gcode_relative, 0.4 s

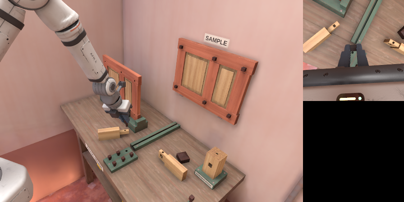R 552 -235 961, 38 -18 -91, -3 -98 19, 13. Base. Camera -95 -546 1503, 82 24 -52, 31 -95 5

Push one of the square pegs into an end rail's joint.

G91 G1 X21.9 Y10.0 Z17.3 A-8.9 B6.2 C12.2 S0.0
